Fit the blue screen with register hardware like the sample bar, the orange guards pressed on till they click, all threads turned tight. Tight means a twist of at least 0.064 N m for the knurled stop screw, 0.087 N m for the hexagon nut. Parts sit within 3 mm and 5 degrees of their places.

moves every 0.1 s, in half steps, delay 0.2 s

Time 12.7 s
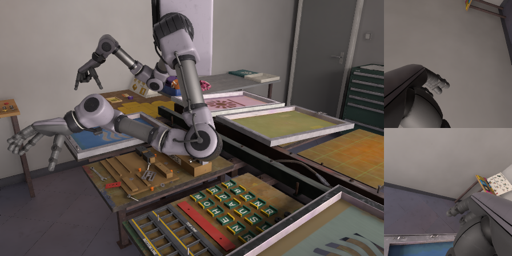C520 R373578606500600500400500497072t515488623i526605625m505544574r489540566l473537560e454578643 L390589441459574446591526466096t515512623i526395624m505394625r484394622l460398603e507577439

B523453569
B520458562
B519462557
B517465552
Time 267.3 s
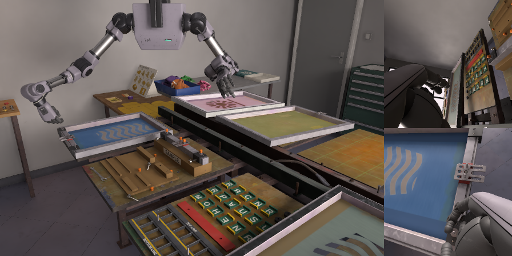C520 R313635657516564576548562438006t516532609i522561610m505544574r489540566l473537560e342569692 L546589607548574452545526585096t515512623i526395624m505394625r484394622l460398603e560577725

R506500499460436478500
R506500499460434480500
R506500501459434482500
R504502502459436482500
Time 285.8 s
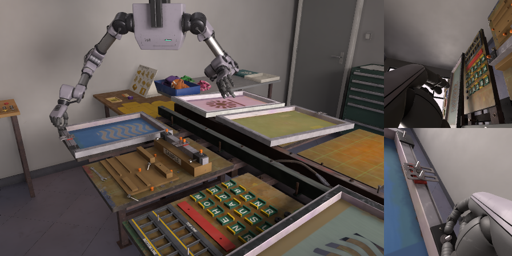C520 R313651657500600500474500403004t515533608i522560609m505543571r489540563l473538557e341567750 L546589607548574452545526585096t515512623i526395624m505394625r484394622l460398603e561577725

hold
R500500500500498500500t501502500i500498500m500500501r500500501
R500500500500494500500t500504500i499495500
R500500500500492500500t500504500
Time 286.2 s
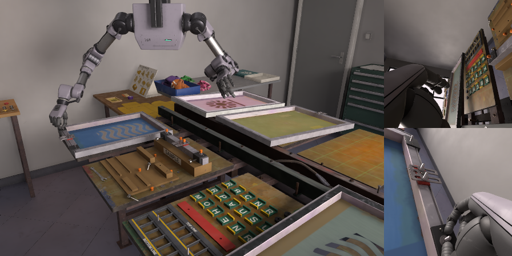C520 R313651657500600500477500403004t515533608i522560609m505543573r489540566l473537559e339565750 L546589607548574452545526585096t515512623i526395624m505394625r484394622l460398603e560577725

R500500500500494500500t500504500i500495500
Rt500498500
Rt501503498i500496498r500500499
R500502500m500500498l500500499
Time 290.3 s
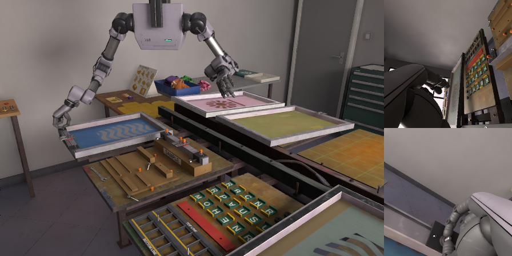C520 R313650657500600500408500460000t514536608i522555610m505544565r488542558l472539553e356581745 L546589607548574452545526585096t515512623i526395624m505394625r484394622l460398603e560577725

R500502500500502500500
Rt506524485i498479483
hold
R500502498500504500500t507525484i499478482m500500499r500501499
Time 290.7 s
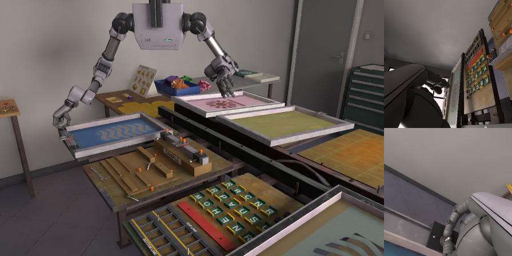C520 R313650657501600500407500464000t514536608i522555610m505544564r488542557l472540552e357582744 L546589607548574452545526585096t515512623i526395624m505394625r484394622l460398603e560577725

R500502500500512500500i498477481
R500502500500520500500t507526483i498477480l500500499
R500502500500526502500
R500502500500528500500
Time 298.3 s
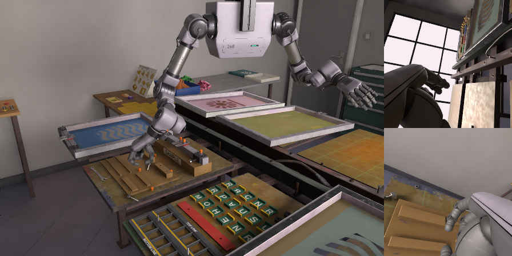C520 R447642529500600500401500483010t515528608i522564610m505543574r489540566l473538559e465586616 L683589562561574472513526596096t515512623i526395624m505394625r484394622l460398603e656577677

R536512435500474500500
R540514431500474500500
R538514435500476500500
R526518454498482500500
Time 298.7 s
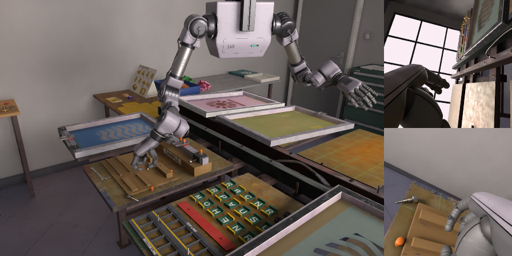C520 R452644520500600500404500471010t515528608i522564610m505543574r489540566l473538559e472589609 L683589562562574472513526596096t515512623i526395624m505394625r484394622l460398603e656577677

R514520473498488500500
R505514490
hold
R500500500
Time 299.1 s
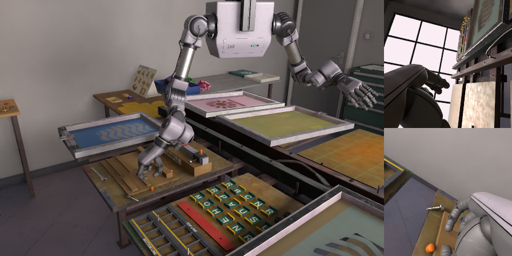C520 R458647510500600500409500458010t515528608i522564610m505543574r489540566l473538559e480591602 L683589562562574472513526596096t515512623i526395624m505394625r484394622l460398603e656577677

hold
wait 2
R498500502
hold
hold
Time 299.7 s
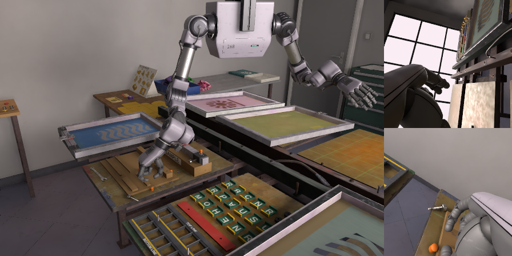C520 R458648509500600500409500458010t515528608i522564610m505543574r489540566l473538559e480591602 L683589562561574472513526596096t515512623i526395624m505394625r484394622l460398603e656577677

R498500500
hold
hold
hold
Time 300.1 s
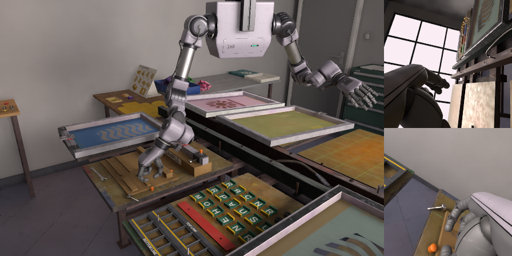C520 R458648509500600500409500458010t515528608i522564610m505543574r489540566l473538559e480591602 L683589562561574472513526596096t515512623i526395624m505394625r484394622l460398603e656577677

R500502500
R500514500
R500530500
R500540500
R500538498
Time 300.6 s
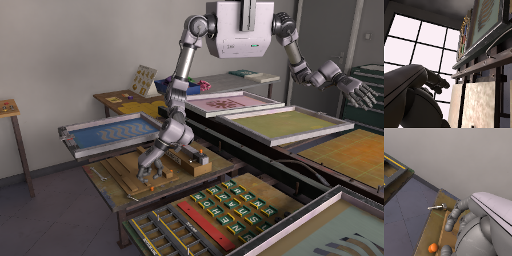C520 R458650509500600500409500458010t515528608i522564610m505543574r489540566l473538559e480591602 L683589562561574472513526596096t515512623i526395624m505394625r484394622l460398603e656577677

R500530498
R500522500
R500512502
hold
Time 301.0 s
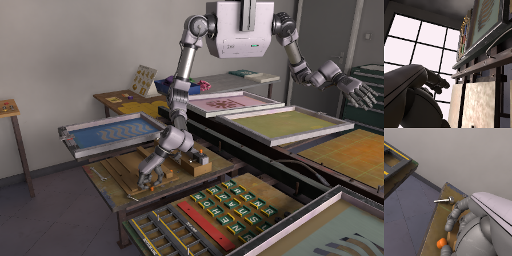C520 R458657509500600500409500458010t515528608i522564610m505543574r489540566l473538559e483591601 L683589562562574472513526596096t515512623i526395624m505394625r484394622l460398603e656577677

hold
Rt501502500i500498500
Rt501505500i500495500
hold
Ri500495500
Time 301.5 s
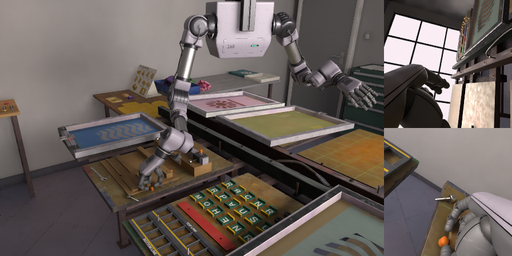C520 R458658509500600500409500458009t515529608i522563610m505543574r489540566l473538559e483592601 L683589562561574472513526596096t515512623i526395624m505394625r484394622l460398603e656577677

Rt500502500i500495500
Rt500502500i500495500
Rt499502500i499495500
Rt500499500i500499499
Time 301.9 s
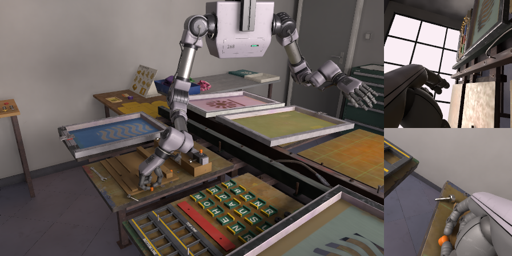C520 R458658509500600500409500458001t516534608i522557610m505543574r489540566l473538559e483592601 L683589562561574472513526596096t515512623i526395624m505394625r484394622l460398603e656577677

Rt500502498i500497497m500500499r500500499l500500499
Rt501504497i500497497m500500497r500500497l500500497
R500500500t501506498i500496498
R500492500t501506498i500495498m500500497r500500497
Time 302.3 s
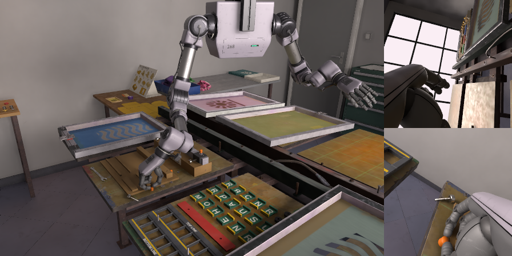C520 R458658509500600500409500458001t515533608i522555609m505543573r489540566l473538559e483592601 L683589562561574472513526596096t515512623i526395624m505394625r484394622l460398603e656577677

R500484500m500500497r500500497l500500498
R500478500m500500497l500500498
R500472500m500500497r500500497l500500498
R500458500m500500497r500500497l500501498
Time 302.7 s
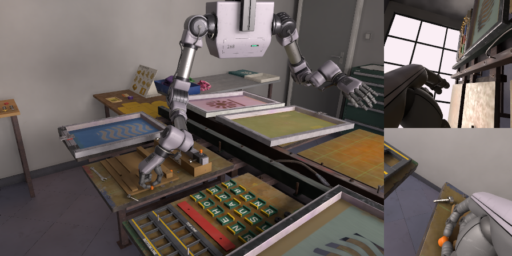C520 R458656509500600500409500458001t515534608i522555610m505543569r489540562l473538555e482592601 L683589562561574472513526596096t515512623i526395624m505394625r484394622l460398603e656577677

R500442498
R500430498502500500500m500500497r500501498l500501498
R500428500
R500440500
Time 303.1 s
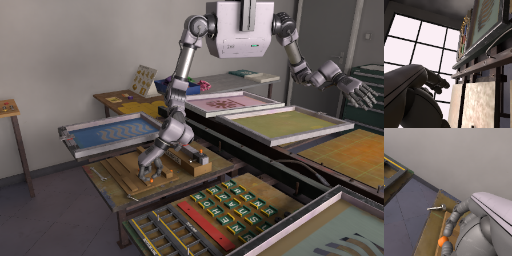C520 R458646509500600499409500458001t515534608i522555610m505543566r489540558l473539553e480591602 L683589562561574472513526596096t515512623i526395624m505394625r484394622l460398603e656577677

R500456500m500501498r500501499l500501499
R500476500
hold
Rm500501500r500501499
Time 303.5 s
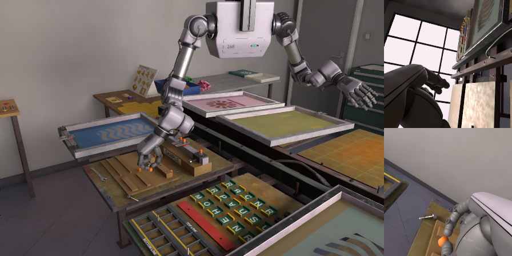C520 R458635509500600500409500458001t515534608i522555610m505544563r488541557l472540552e476590602 L683589562561574472513526596096t515512623i526395624m505394625r484394622l460398603e656577677

hold
B499499499
B497495495
B494488486
B489478475
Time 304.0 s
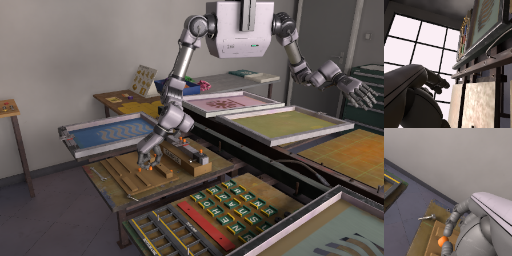C520 R457634510500600500409500458002t515534608i522555610m505545563r488542556l472540551e475589602 L683589562561574472513526596096t515512623i526395624m505394625r484394622l460398603e656577677

B483469464
B478461455
B474455447
B470448439
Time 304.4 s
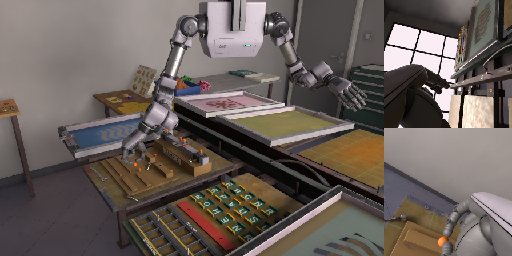C520 R437634521500600500406500465002t515534608i522555610m505545563r488542556l472540551e464589610 L665589555559574467521526594096t515512623i526395624m505394625r484394622l460398603e649577673

B467444434
B465441431
B464439428
B463438427
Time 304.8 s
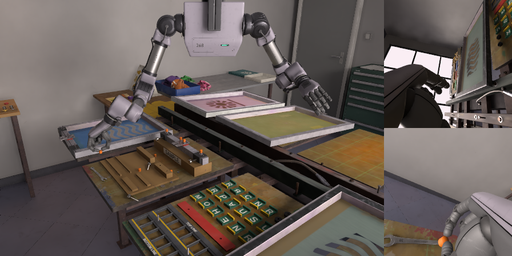C520 R394634551500600500402500482002t515534608i522555610m505545563r488542556l472540551e438589633 L625589545552574457537525589096t515512623i526395624m505394625r484394622l460398603e631577664

B463439427
B465442430
B468445434
B470449440
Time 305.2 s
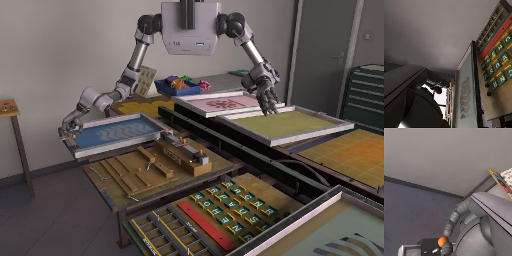C520 R351634597500600500400500503002t515534608i522555610m505545563r488542556l472540551e411589667 L576589543542574447555525580096t515512623i526395624m505394625r484394622l460398603e606578658

B474455447
B478462455
B483469464
B488477474
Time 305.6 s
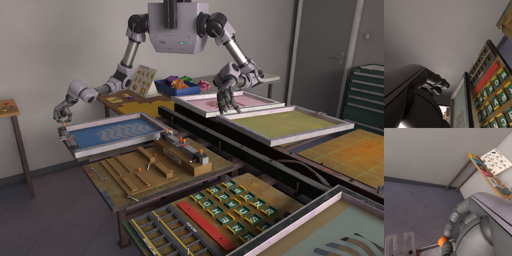C520 R324634639500600500402500520002t515534608i522555610m505545563r488542556l472540551e395589700 L537589548533574441567525570096t515512623i526395624m505394625r484394622l460398603e585578657

B494487485
hold
hold
hold
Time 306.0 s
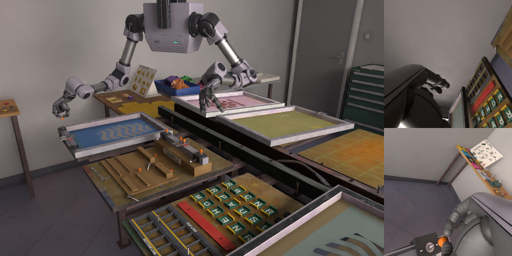C520 R315634657500600500403500526002t515534608i522555610m505545563r488542556l472540551e389589716 L521589552529574439572526565096t515512623i526395624m505394625r484394622l460398603e575578657

hold
hold
hold
R494510503502506502500
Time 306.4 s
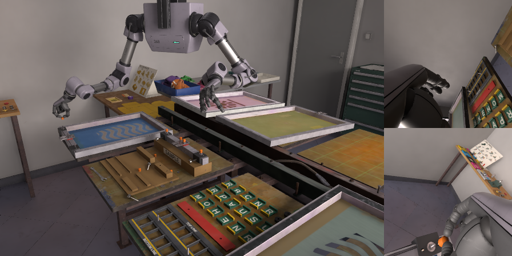C520 R316634656500600500403500526002t515534608i522555610m505545563r488542556l472540551e389589716 L522589551529574439572526565096t515512623i526395624m505394625r484394622l460398603e576577657

R489518507506514505500
R489522509506516505500
R491520507506512503500
R493512505504506502500
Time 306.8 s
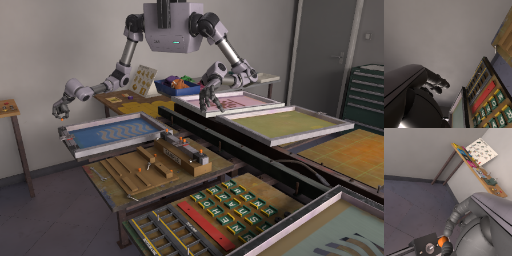C520 R314637657499600503405498532002t515534608i522555610m505545563r488542556l472540551e389590714 L522589552529574439572526565096t515512623i526395624m505394625r484394622l460398603e575577657

hold
hold
hold
hold
hold
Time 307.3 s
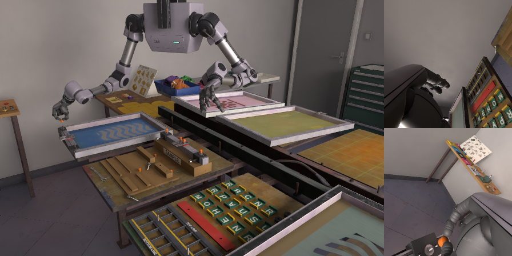C520 R313639658497600505407496535002t515534608i522555610m505545563r488542556l472540551e390590712 L522589552529574439572526565096t515512623i526395624m505394625r484394622l460398603e575577657

R500502498t502506497
hold
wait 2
R500510500500502500500
R502520500500502502500
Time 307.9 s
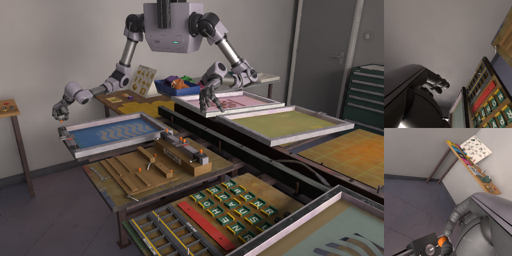C520 R313639658497600505407496535002t516534608i522555610m505545563r488542556l472540551e390590711 L522589552529574439572526565096t515512623i526395624m505394625r484394622l460398603e575577657

R502522500
R502516500
R498510500
R498508500
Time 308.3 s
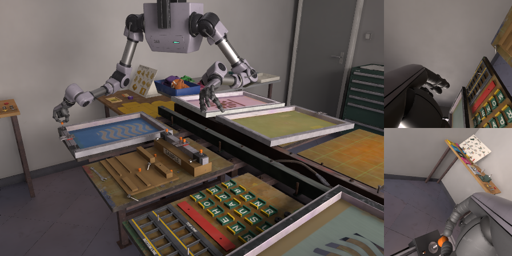C520 R313643658497600505407495536002t516534608i522555610m505545563r488542556l472540551e391590711 L522589552529574439572526565096t515512623i526395624m505394625r484394622l460398603e575577657

hold
hold
hold
R500500500
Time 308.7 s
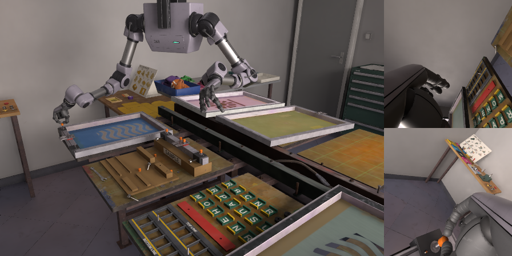C520 R313644658497600504407495536002t516534608i522555610m505545563r488542556l472540551e391591710 L522589552529574439572526565096t515512623i526395624m505394625r484394622l460398603e575577657

R502502500
R502504500
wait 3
R500504500
R500506500
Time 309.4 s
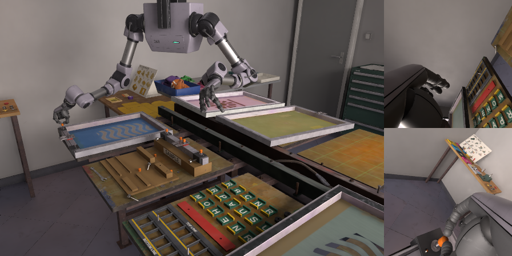C520 R313644658497600505407495536002t516534608i522555610m505545563r488542556l472540551e391591710 L522589552529574439572526565096t515512623i526395624m505394625r484394622l460398603e575577657

R500510500
R500510500
R500508500
hold
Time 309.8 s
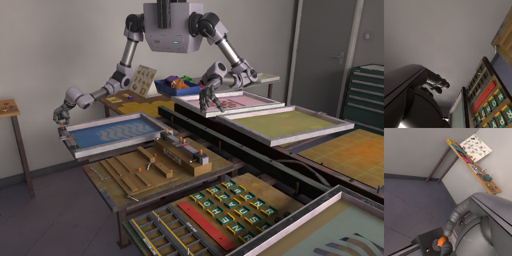C520 R313646658497600505407495536002t516534608i522555610m505545563r488542556l472540551e391591710 L522589552529574439572526565096t515512623i526395624m505394625r484394622l460398603e575577657

hold
hold
Rt501503499i500498499
Rt500499500i500499500
Ri500501500
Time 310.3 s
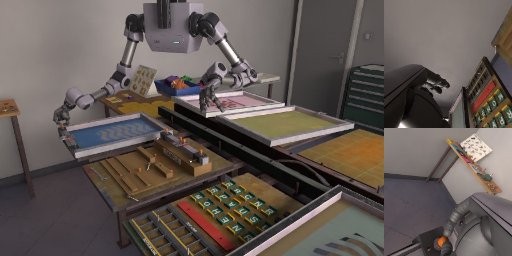C520 R313647658497600505407495536002t516534608i522555610m505545563r488542556l472540551e392591709 L522589552529574439572526565096t515512623i526395624m505394625r484394622l460398603e575577657

hold
Rt500498500i500502500
Rt500496500i501506500m500499505r500499504l500499503
Rt500497500m500500506r500499505l500499504
Rt499499500m500500506r500499505l500499505
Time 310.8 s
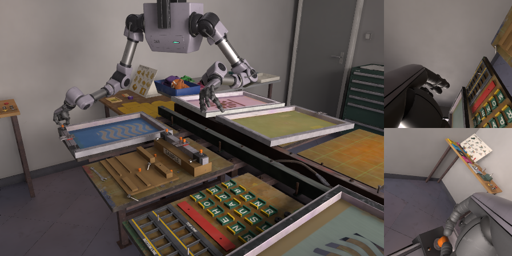C520 R313647658497600504407495536004t516532608i522557610m505545563r488542556l472540551e392591709 L522589552529574439572526565096t515512623i526395624m505394625r484394622l460398603e575577657

Rm500500506r500499505l500499504
Rm500499505r500499505l500499504
R502496498m500499504
R506488499498500498500
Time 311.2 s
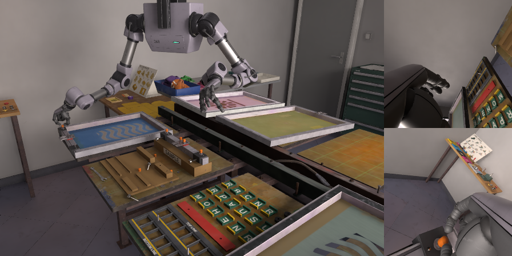C520 R313647658497600505407495536008t515530608i522562610m505544571r489541563l473538557e392591709 L522589552529574439572526565096t515512623i526395624m505394625r484394622l460398603e575577657

R512488497496500496500
R520494496495500493500
R523502494492500495500
hold
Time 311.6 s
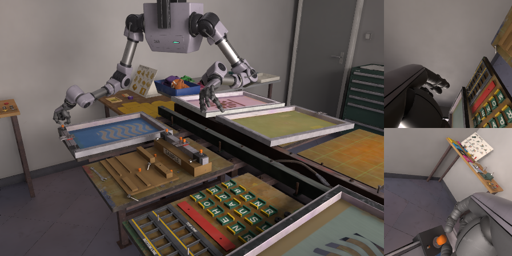C520 R315645658498600503407497536007t515530608i522562610m505544574r489540566l473538559e392591710 L522589552529574439572526565096t515512623i526395624m505394625r484394622l460398603e575577657

hold
hold
hold
hold
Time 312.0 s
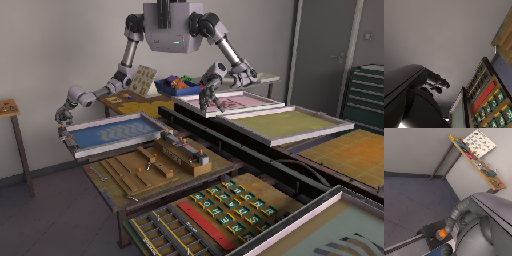C520 R318645657500600500407500536007t515530608i522562610m505544574r489540566l473538559e393591712 L522589552529574439572526565096t515512623i526395624m505394625r484394622l460398603e575577657

R500502500
R500506500
R500508500
R500506502
R502508502
R504510502
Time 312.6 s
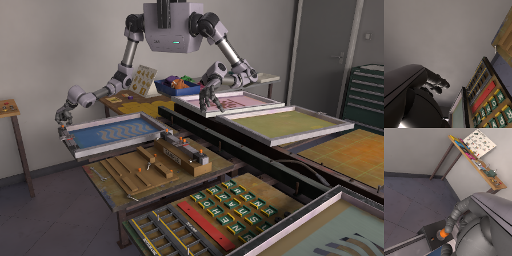C520 R317646657500600500407500536007t515530608i522562609m505544574r489540566l473538559e393591712 L522589552529574439572526565096t515512623i526395624m505394625r484394622l460398603e575577657

R504514502
R506516505i500502502
R508516505
R510518505i500504503
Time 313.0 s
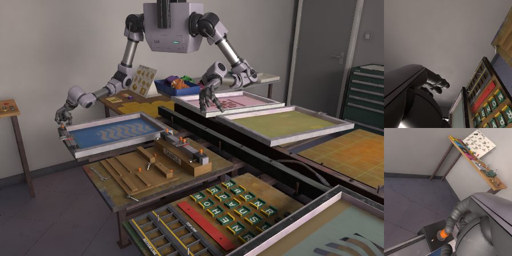C520 R317646657499600500407499536007t515530608i522560608m505544574r489540566l473538559e393591712 L522589552529574439572526565096t515512623i526395624m505394625r484394622l460398603e575577657

Ri500504504
Ri500505505
hold
Ri500505506
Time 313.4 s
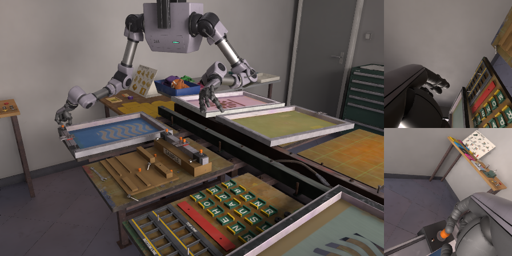C520 R317647657498600499407499536006t515531608i522560607m505544574r489540566l473538559e394591712 L522589551529574439572526565096t515512623i526395624m505394625r484394622l460398603e575577657

Ri500506506
R512520505i500506506
R514524505i500507507
hold
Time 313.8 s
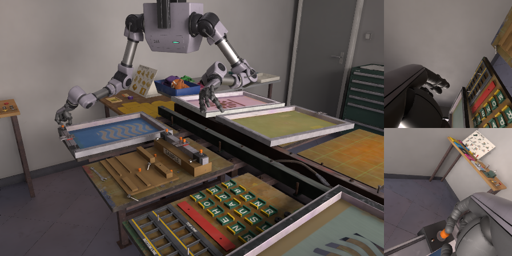C520 R317646657498600499407499536006t515531608i522560607m505544574r489540566l473538559e394591712 L522589551529574439572526565096t515512623i526395624m505394625r484394622l460398603e575577657

R512524505i500507507
hold
Ri500508507
hold
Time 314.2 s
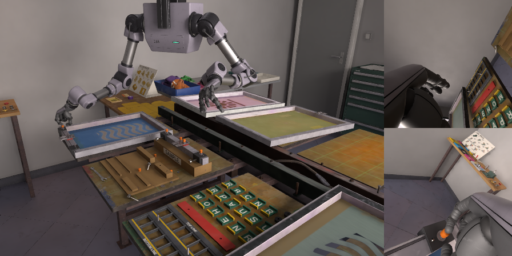C520 R317647657498600499407498536006t515530608i522560608m505544574r489540566l473538559e394592712 L521589552529574439572526565096t515512623i526395624m505394625r484394622l460398603e575577657

R514528505i500509508
R513530507
Ri500510508
hold
Ri501511509
hold
Ri501512509
R515534507
R517536508
Ri501513509
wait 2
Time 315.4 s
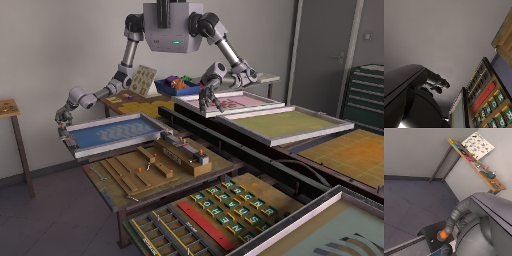C520 R317647657497600499407497536006t515530608i522560608m505544574r489540566l473538559e394592712 L521589551529574439572526565096t515512623i526395624m505394625r484394622l460398603e575577657

R513528507
R510520505i501513508
R508514503i501513508
R506508501
R504504500
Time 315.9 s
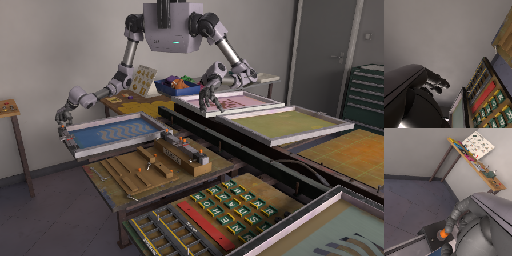C520 R317646657498600499407498536007t515530608i522562609m505544574r489540566l473538559e394592712 L522589551529574439572526565096t515512623i526395624m505394625r484394622l460398603e575577657

R502502500
R500498500
R498496500
Ri500506502
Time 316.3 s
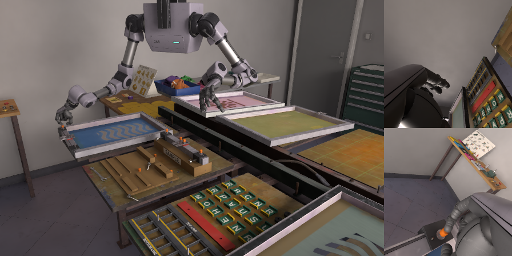C520 R318645657499600500407499536009t515530608i522565613m505544574r489540566l473538559e394592712 L522589552529574439572526565096t515512623i526395624m505394625r484394622l460398603e576577657

Ri500502500
Ri499493496
Ri499491495
Ri499491495
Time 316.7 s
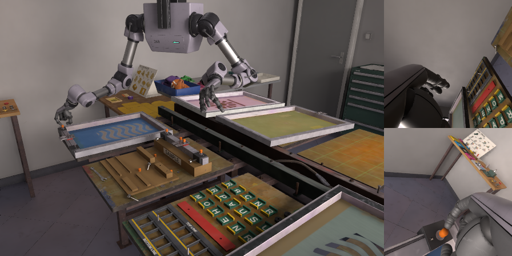C520 R318645657500600500407500536012t515530608i523572615m505544574r489540566l473538559e393591712 L522589552529574439572526565096t515512623i526395624m505394625r484394622l460398603e575577657

R502496500
R500478500
R500460500
R500452500
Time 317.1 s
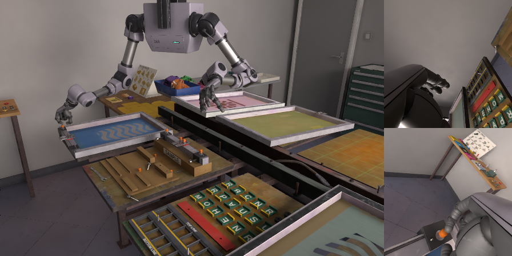C520 R318644657500600500407500536007t515530608i522562610m505544574r489540566l473538559e393591712 L522589552529574439572526565096t515512623i526395624m505394625r484394622l460398603e575577657

R500458500
R500474500
hold
R500500500
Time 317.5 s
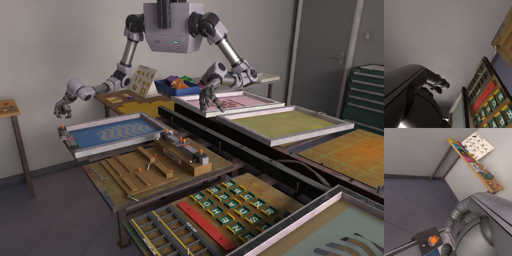C520 R318635657500600500407500536007t515530608i522562610m505544574r489540566l473538559e391590714 L522589552529574439572526565096t515512623i526395624m505394625r484394622l460398603e575577657

R500500500
B500501501
B502506507
B506514517
B511525531
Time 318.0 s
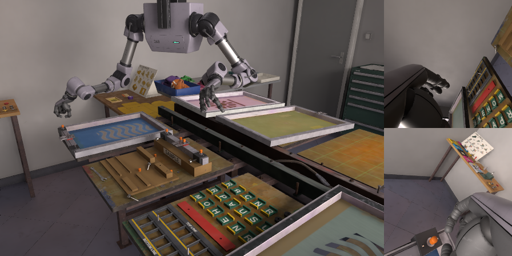C520 R318634656500600500407500536007t515530608i522562610m505544574r489540566l473538559e391590714 L522589552529574439572526565096t515512623i526395624m505394625r484394622l460398603e576577657

B515536544
B518545555
B520553564
B521558571
